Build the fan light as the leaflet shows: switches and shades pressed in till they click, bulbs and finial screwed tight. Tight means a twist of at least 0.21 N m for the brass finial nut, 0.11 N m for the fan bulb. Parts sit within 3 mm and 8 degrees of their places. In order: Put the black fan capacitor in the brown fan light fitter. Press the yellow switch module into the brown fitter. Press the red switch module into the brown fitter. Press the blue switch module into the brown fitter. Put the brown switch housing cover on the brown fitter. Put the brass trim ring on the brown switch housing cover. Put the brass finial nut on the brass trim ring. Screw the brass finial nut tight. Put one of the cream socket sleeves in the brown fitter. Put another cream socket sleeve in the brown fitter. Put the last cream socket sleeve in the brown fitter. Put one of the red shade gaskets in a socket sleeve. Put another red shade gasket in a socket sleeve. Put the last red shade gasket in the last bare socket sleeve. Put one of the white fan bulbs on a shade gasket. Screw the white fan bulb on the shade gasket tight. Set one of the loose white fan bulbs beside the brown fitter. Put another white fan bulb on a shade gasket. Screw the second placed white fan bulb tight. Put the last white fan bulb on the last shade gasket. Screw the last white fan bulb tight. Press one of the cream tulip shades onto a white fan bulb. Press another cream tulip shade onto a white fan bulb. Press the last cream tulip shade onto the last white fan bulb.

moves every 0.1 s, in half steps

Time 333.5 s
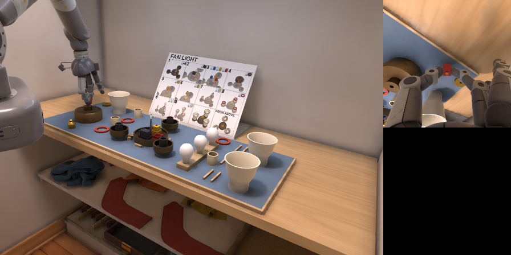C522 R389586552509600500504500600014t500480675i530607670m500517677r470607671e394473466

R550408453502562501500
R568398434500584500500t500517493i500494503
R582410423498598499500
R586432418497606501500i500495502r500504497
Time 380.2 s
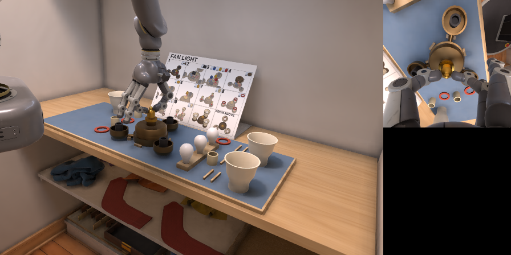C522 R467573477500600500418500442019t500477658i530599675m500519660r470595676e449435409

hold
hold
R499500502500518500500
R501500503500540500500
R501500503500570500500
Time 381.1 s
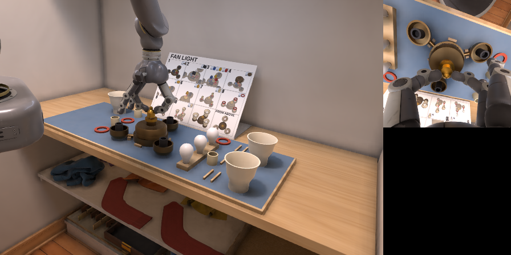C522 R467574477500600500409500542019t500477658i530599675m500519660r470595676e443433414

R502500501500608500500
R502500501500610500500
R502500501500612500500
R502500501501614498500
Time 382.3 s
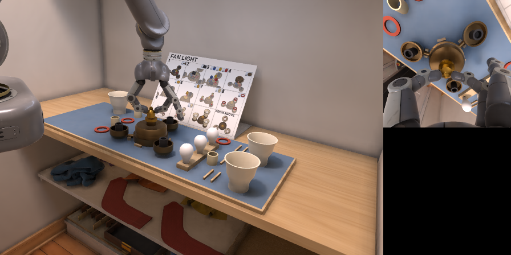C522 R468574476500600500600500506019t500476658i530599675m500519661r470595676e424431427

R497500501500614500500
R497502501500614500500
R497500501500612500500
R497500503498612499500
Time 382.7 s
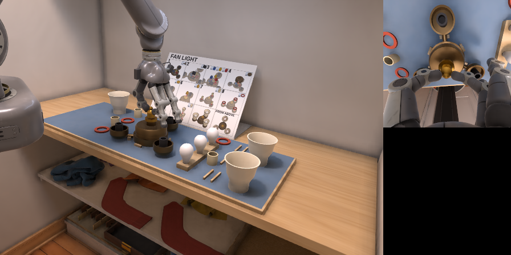C522 R467574476500600501568501427019t500476658i530599675m500519661r470595676e416432432

R498502504498614499500
R498502504500614500500
R498502504500614500500
R498502504500614500500
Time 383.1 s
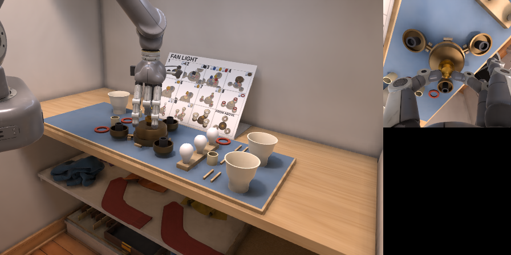C522 R467574476500600500485500401019t500477658i530599675m500519661r470595676e407436439

R498502504500612500500
R501500503500578500500
R501500503500530500500
hold
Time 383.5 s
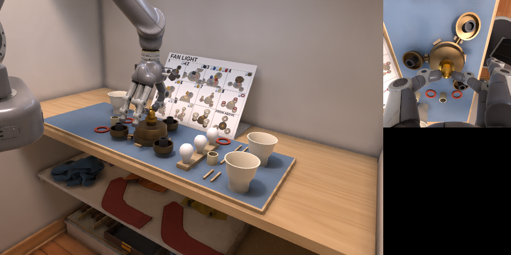C522 R467574477500600501442501418019t500477658i530599675m500519661r470595676e400439443

hold
R500500500500500500500
hold
hold
hold
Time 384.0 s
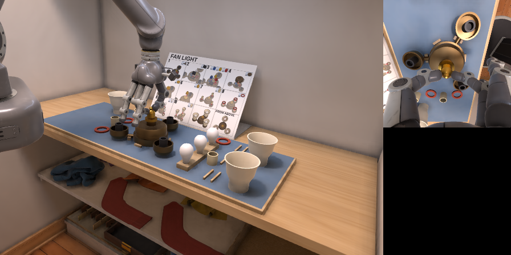C522 R467574477500600501442501419019t500477659i530599675m500519661r470595676e400439443

R500500500500500500500
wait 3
R500500500500498500500t500507496m500486493
R499502502498496499500t500503498m500494497
Rt500499500m500501500
R502502501500494500500t500498500m500502500
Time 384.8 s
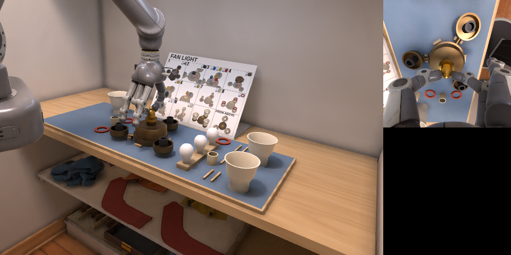C522 R467574477500600500443500418020t500477658i530599675m500519661r470595676e400440444

R502502501499480502500t500496500m500503500
R501500498500460500500t500495500m500504500
R503500497500428500500m500504500
R504500495500400500500t500498500i500502499r500502499
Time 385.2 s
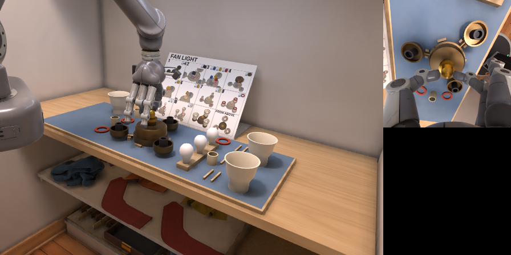C522 R467574477500600500465500407027t500473658i530599675m500523661r470595676e404438441

R505500498500390500500t500501500i500513492r500515492
R503500499500388500500t500501500i500515491r500517491
R500500500499388502500i500514491m500500499r500516490
R500500500499386502500i500511491r500515489
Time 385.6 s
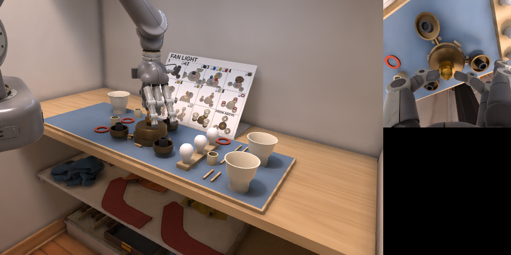C522 R468574476500600499557499418029t500473658i530614666m500525661r470611668e413434435

R501498503502386501500i500510492r500513490
R502500501502388501500i500509492r500509494
R500500500500388500500r500505496
R499500502500388500500i500505496
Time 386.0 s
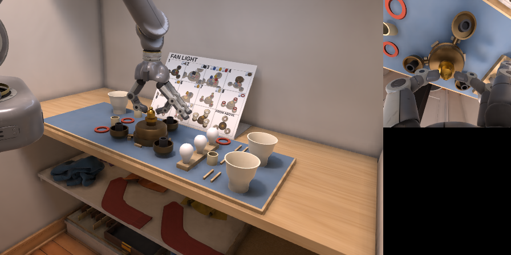C522 R468574477500600500600500492029t500473658i530621660m500525660r470624658e421432429

R499500502499388502500i500504496
R500500500499388502500i500503497
R500500500500388500500i500501499
R499500502500388500500
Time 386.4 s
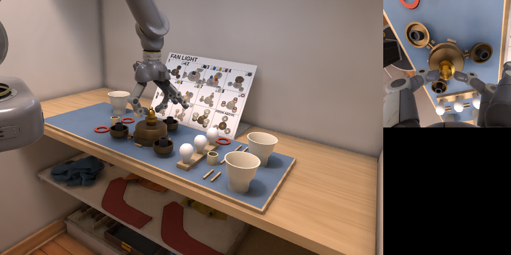C522 R468574477500600500569500572029t500473658i530625657m500525660r470624657e428431425

R499500502500388500500
R500502500500388500500
R498502499500388500500
R498500499499388502500
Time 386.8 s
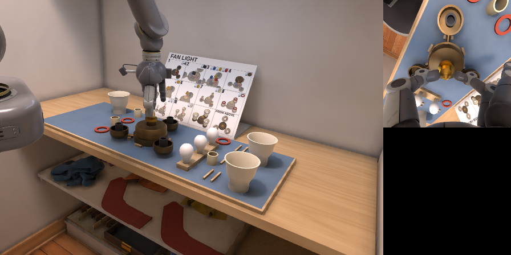C522 R468574477501600500499500600029t500473658i530625657m500525660r470624657e435431420

R498500499499388502500
R498500499500388500500
R499500497500390500500
R499500497500392500500
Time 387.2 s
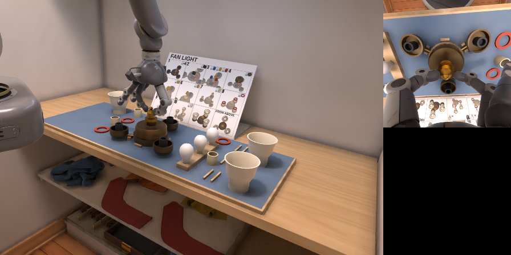C522 R467574477500600500416500554029t500473658i530625657m500525660r470624657e442433415

R501502498500392500500
R501502498500396500500
R500500500500432500500
R500500500500476500500
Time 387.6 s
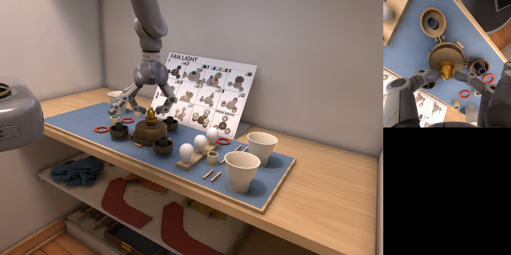C522 R467575477500600500401500486029t500473658i530625657m500525660r470624657e448434411

hold
hold
Rt500503500m500498500
Rt500505500m500495500
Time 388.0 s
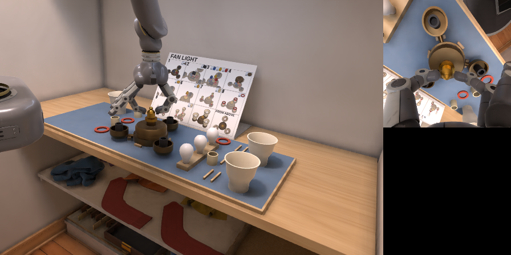C522 R467575477500600500401500484027t500474658i530625657m500524660r470624657e448434411

hold
Rt500501500m500495500
Rt500499500m500499500
Rt500502498i500498502m500496498r500498502
Rt500506497i500494505m500491495r500493506
Rt500509495i500493506m500486493r500493506
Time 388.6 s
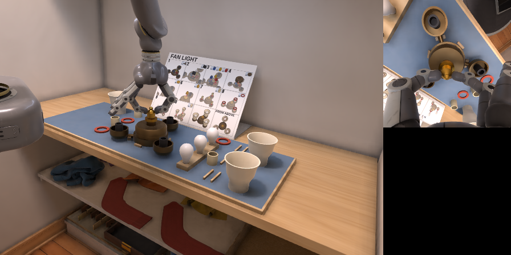C522 R467575477500600500401500484020t500476658i530623659m500520659r470622659e448434411

Rt500508496i500492506m500487494r500492506
R500500500500522500500t500509496i500492506m500486494r500492506
R500500500500550500500i500492506r500492506
R500500500500578500500i500492505r500492505
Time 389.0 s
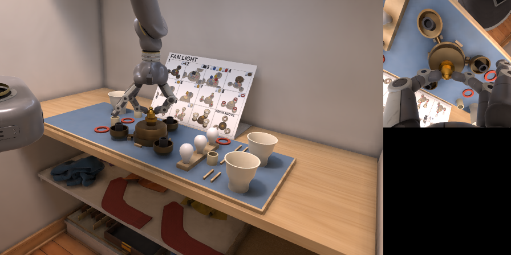C522 R467575477500600500400500503020t500476658i530613666m500519660r470612667e446434412

R500500500500600500500i500492505m500486493r500492505
R499500502500608500500i500492505r500492505
R499500502500612500500i500492505r500492505e467494524
R499500502500612500500i500493504r500493504
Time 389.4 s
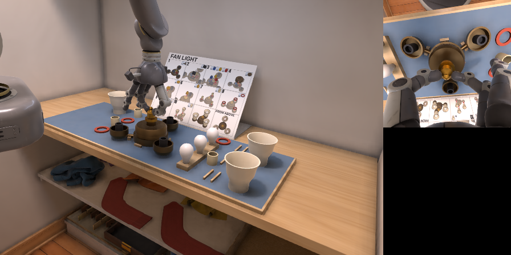C522 R467575477500600500434500575020t500476658i530603673m500519660r470603673e440432417

R499500502500612500500
R499500502502612501500
R499500502500610500500
R499500502500610500500i500498501r500498501
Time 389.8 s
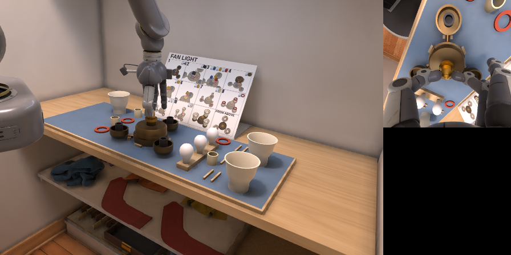C522 R468575477500600500515500599020t500476658i530599675m500519660r470599675e434432421

R499500502500612500500
R499500502501612498500
R499500502501610498500
R499500502500610500500
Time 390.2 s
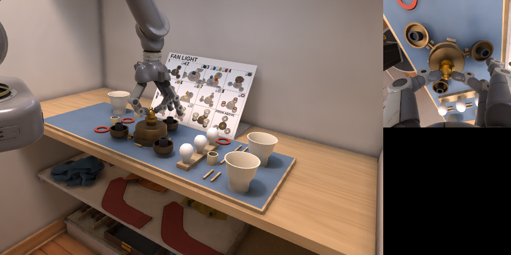C522 R468575477500600500585500552020t500476658i530598676m500519660r470597676e427431426

R501500503500612500500
R501500503500612500500
R499500502500612500500
R501500503498612499500e457508531
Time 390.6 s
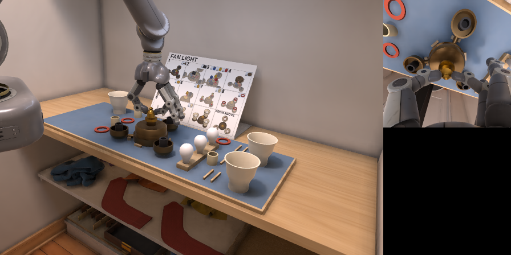C522 R468575476499600500595501468020t500476658i530598676m500519660r470597676e420432430

R501502503498610499500
R501502503499610497500
R501500503501612498500
R501500503500612500500
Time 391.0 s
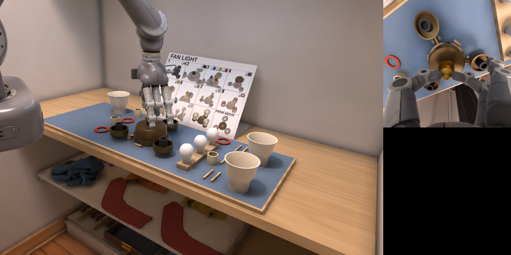C522 R467575476500600500546500411020t500476658i530598676m500519660r470597676e411435436

R501502503500612500500
R501500503498612499500
R502500501498608499500
R502500501500572500500
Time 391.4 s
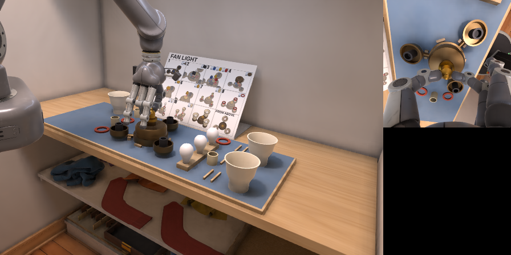C522 R467575477500600500462500408020t500477658i530597676m500520660r470597676e402439443

R502500501500526500500
hold
hold
R503500499500496500500t500505497m500491496
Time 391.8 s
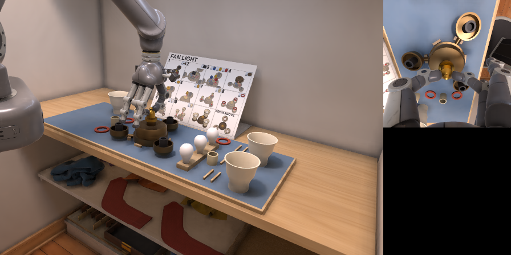C522 R467575477500600500442500418020t500477658i530597676m500520660r470597676e400440444

R503500499500492500500t500501500m500498500
R503500499500478500500t500499500m500501500
R503502499500460500500t500497500m500503500
R501502498500428500500t500496500m500504500
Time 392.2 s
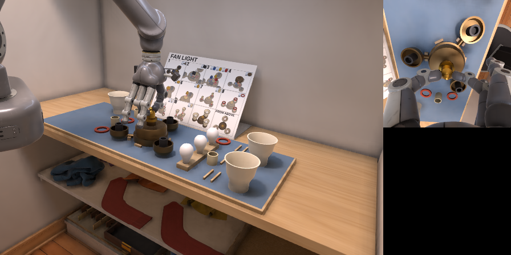C522 R467575477500600500452500412021t500476658i530597676m500521660r470597676e403439443

R501500498500400500500t500496500
R503500499500388500500t500498500i500502499m500502500r500502499
R502500501500386500500i500514492r500514492
R502500501500386500500i500517490r500520487
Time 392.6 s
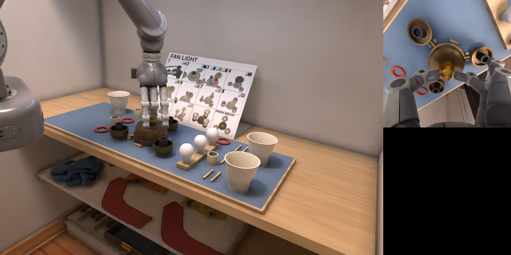C522 R468575477500600500538500407028t500473658i530601674m500524661r470601674e411435437

R502500501500388500500i500516490r500520487
R500498500499388502500t500501500i500512491r500514490
R500498500499388502500i500508493r500509493
R499500502502388501500
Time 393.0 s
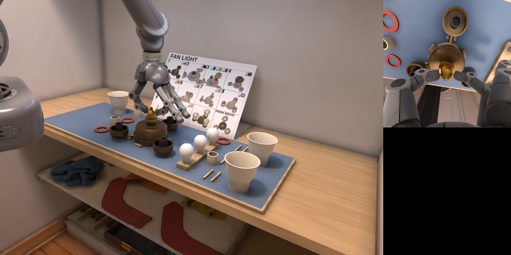C522 R468575477500600500595500470028t500473658i530618663m500524661r470622659e419433431

R501500503502388501500i500508493r500502498
R500500500500388500500i500510492
R500500500500388500500i500508493
R499500502499386502500i500502498r500503497
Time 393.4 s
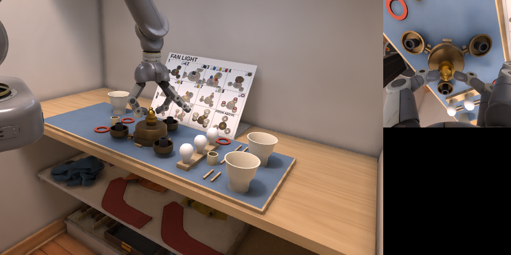C522 R468575477500600500584500555028t500473658i530624657m500524661r470622660e427431426

R499500502499386502500
R498500499500388500500
R498500499500388500500
R498500499500388500500
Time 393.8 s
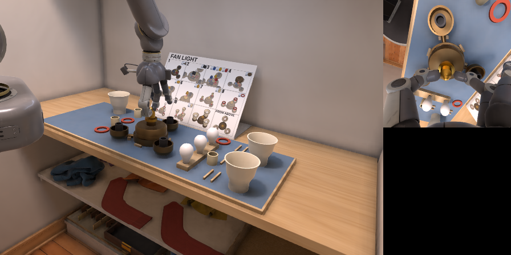C522 R467575477500600500510500600028t500473658i530624657m500524661r470622659e434432421

R500500500500388500500
R500500500500388500500
R498500499500388500500
R498500499500390500500
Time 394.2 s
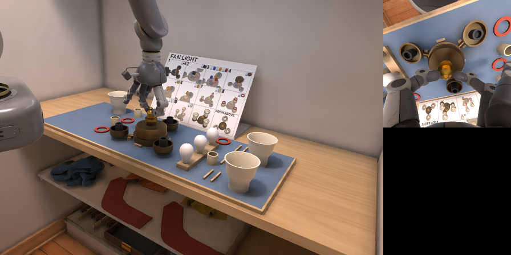C522 R467575477500600500429500571028t500473658i530624657m500524661r470622659e441432416

R499500497500394500500
R499500497500394500500
R501500498500396500500
R500500500500430500500
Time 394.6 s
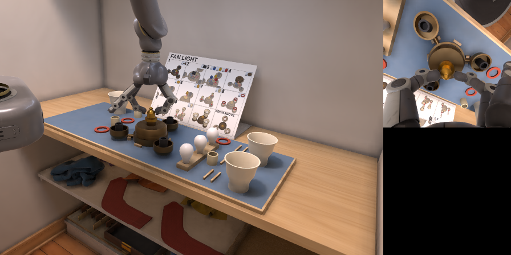C522 R467575477500600500400500495028t500473658i530624657m500524661r470622659e447434412

R500500500
R500500500500498500500
hold
Rt500503500m500497500r500503497
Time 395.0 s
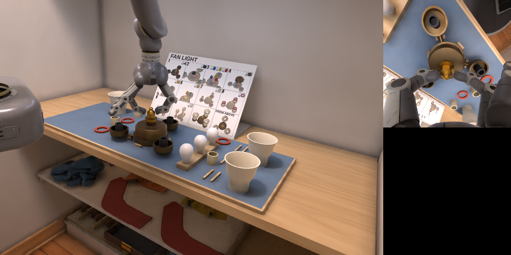C522 R467575477500600500401500484028t500473658i530624657m500524661r470622659e448434411

Rt500505500m500494500
hold
Rt500499500m500494500r500503497
Rt500501499m500496498r500503498
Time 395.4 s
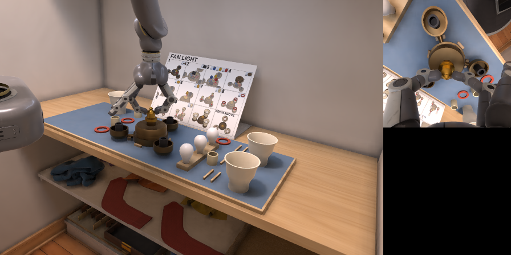C522 R467575477500600500401500484021t500475658i530624657m500520661r470621660e448434411

Rt500505497i500494505m500491495r500499500
Ri500493506r500496503
R500500500500522500500t500503498i500492506m500496498r500492506
R502500501500550500500i500493506r500493506
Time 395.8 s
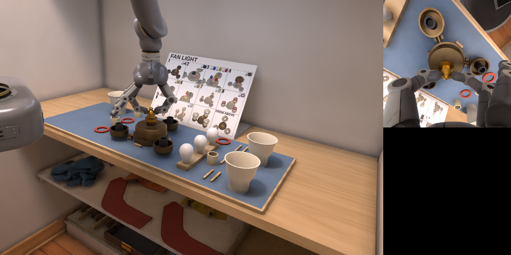C522 R467575477500600500400500497020t500476658i530617664m500519660r470617663e447434411

R502500501500578500500t500504498i500494505m500495498r500492506
R500502500500600500500i500495503
R499502502500608500500i500501499r500498501
R499502502499610502500i500502498m500494497r500498501
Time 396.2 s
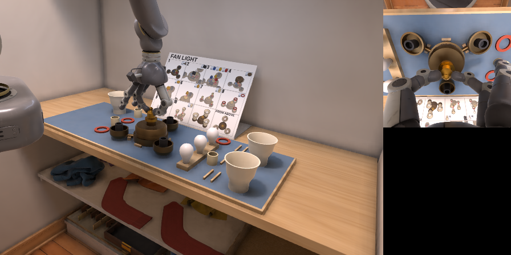C522 R467575477500600500419500559020t500476658i530612667m500519660r470611668e442433415

R500502500500612500500t500506498i500497502m500492497r500497502
R500502500500612500500m500491496r500496503e463496527
R500502500500612500500t500507497i500494504r500495503
R499502502500612500500i500495503m500490496
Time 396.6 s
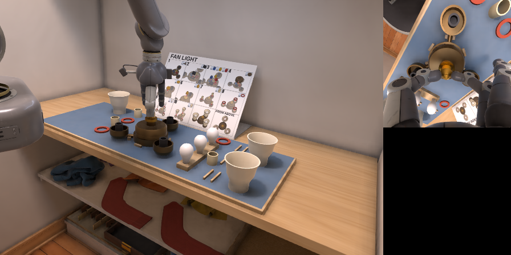C522 R468575477500600500505500600020t500476658i530609669m500519660r470606671e435432420

R499502502500610500500t500508496i500496502m500489495
R499502502500610500500i500495502m500488495r500496502
R499502502500612500500t500509496i500495503m500487494r500495502
R499502502500612500500i500494503r500495503
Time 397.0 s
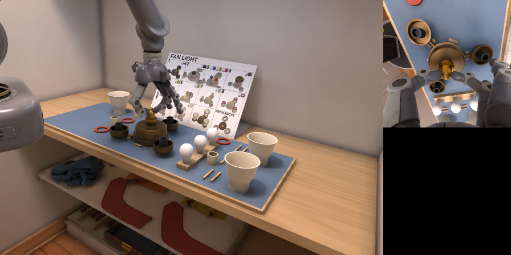C522 R468575477500600500580500560020t500476658i530603672m500519660r470601673e428432425

R499502502500610500500t500510495i500494503m500486493r500495502
R499502502498610499500i500494503r500496502
R499502502498612499500
R499502502500612500500i500497501r500498501
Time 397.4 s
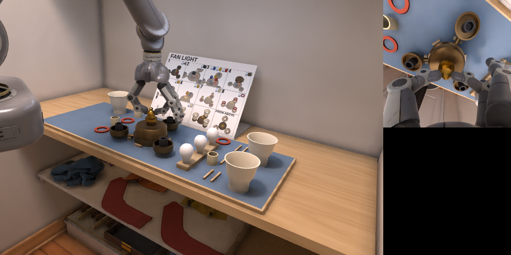C522 R468575476500600500598500478020t500476658i530596676m500519660r470597675e421432430

R499502502500610500500
R499502502500610500500
R499502502498612499500
R499502502498612499500
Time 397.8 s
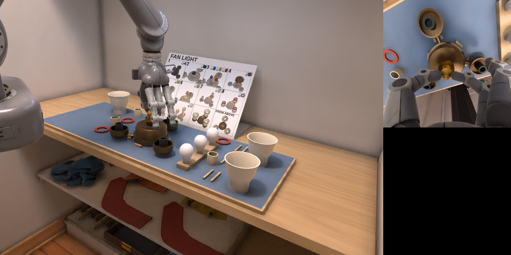C522 R468575476500600500555500417020t500476658i530595676m500519660r470596676e414434435

R499502502500610500500
R499502502500612500500
R499502502498612499500
R499502502498608499500
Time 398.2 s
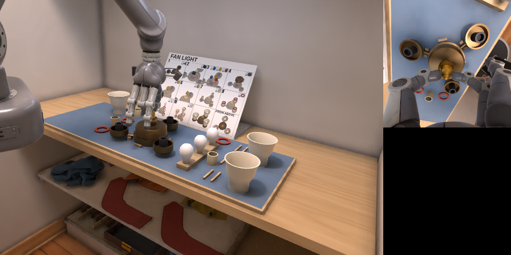C522 R467575476500600500472500404020t500476658i530595676m500519660r470596676e405438441

R501502503500572500500
R502502501500526500500
hold
hold
R500500500500500500500
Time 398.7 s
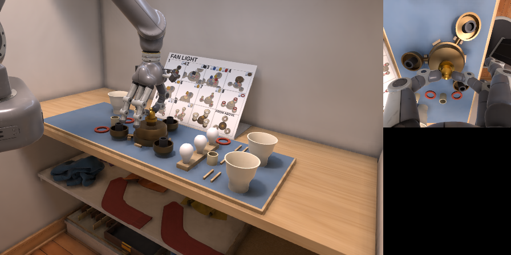C522 R467575476500600500442500418020t500476658i530595676m500519660r470596676e401440444

hold
hold
hold
R500502500500496500500t500507497m500490496r500499500
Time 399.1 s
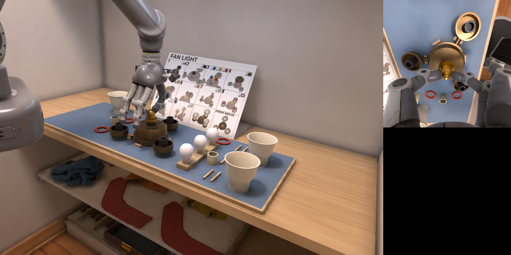C522 R467575476500600500442500418020t500476658i530595676m500519660r470596676e401440444

R502502501500492500500t500502499m500497499
R502502501500478500500t500499500m500501500r500501500
R503502499500460500500t500497500m500502500r500501500
R503502499500428500500t500495500m500504500
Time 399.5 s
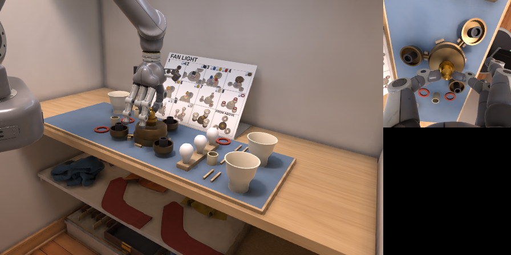C522 R467575477500600500464500407023t500475658i530595676m500521660r470596676e403439443

R501502498500400500500
R503500499500388500500t500498500i500502499m500503500r500502499
R502498501500388500500i500510495r500509495
R502498501502388501500i500519489r500517490
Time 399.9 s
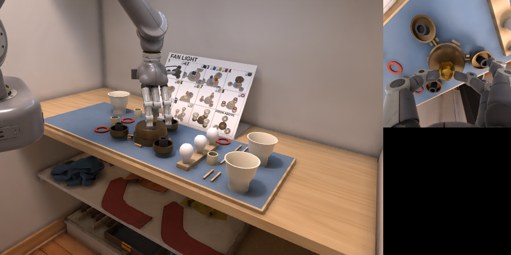C522 R468575477500600500537500407029t500472658i530598674m500524660r470599674e411435437

R500500500500386500500t500501500i500520488r500519488
R500500500500388500500i500517489r500518488
R501500503499388502500i500512492r500511492
R502500501499388502500i500507494r500507494
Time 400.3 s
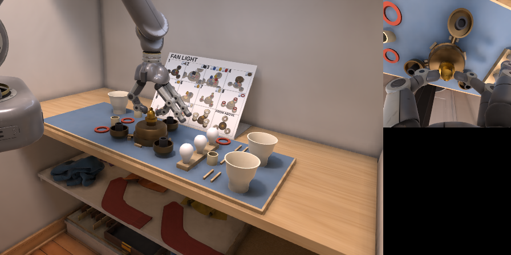C522 R468575477500600500598500481028t500473658i530623659m500525660r470621660e420433431

R500498500500388500500i500503497
R499498502502388501500i500503497r500503498
R499500502499388502500i500503497
R500502500499388502500
